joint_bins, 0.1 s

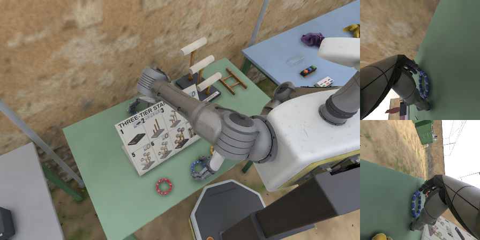R joints 49 10 -115 102 -17 -19 7, 210 240 14, 33 62 -71, -83 56 10, 91, tips 10 -3 134, 25 104 135, 7 105 135, -11 106 131. L joints 70 41 -112 61 -126 84 -94, 593 471 14, -45 54 -71, -70 -71 -9, 91, tips 10 2 134, 25 -104 135, 6 -105 135, -11 -106 131. Torso joints 839. Base. Camera -146 483 1038, 53 -18 -83, -27 -96 4

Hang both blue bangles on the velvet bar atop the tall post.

128 128 128 128 128 128 128 223 128 128 128 128 128 128 128 128 128 128 128 128 128 128 128 128 128 128 128 224 128 128 128 128 128 128 128 128 128 128 128 128 128 128 128 128
